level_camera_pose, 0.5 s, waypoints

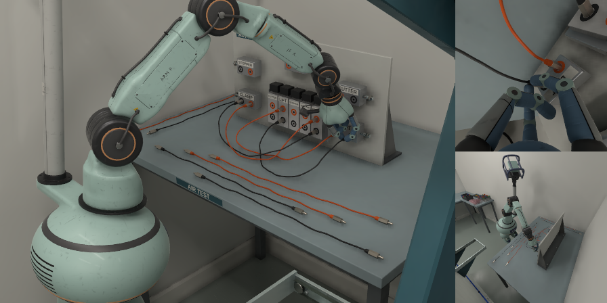R 312 686 1515, 30 91 28, 66 -41 63, 15, tips 0 27 99, 9 2 142, -10 1 143. Base. Camera 778, -2 43 90, 100 4 0
R578671629530591528566459563015t500500500i500500500m500500500 B500500500

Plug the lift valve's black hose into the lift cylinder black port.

R577671628530591528566459563026t500501503i507505499m493506499
